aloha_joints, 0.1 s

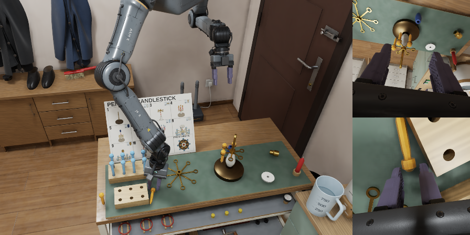R joints -5 46 -53 66 -23 -32 -41, 153 -443 29, -6 -16 -99, -91 -40 12, 27. L joints -18 19 -42 129 -11 -79 8, 254 7 354, 27 -30 -91, 75 66 0, 60. Torso joints 772. Base. Camera 592 -1057 1016, -37 69 -63, 87 49 2
[-0.322, 0.328, -0.736, 2.247, -0.186, -1.372, 0.137, 0.64, -0.095, 0.806, -0.930, 1.158, -0.405, -0.560, -0.714, 0.29, 0.772, 0.000, 0.000, 0.000]

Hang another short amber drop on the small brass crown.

[-0.322, 0.328, -0.736, 2.247, -0.186, -1.372, 0.136, 0.64, -0.088, 0.807, -0.928, 1.145, -0.410, -0.548, -0.719, 0.29, 0.772, 0.000, 0.000, 0.000]
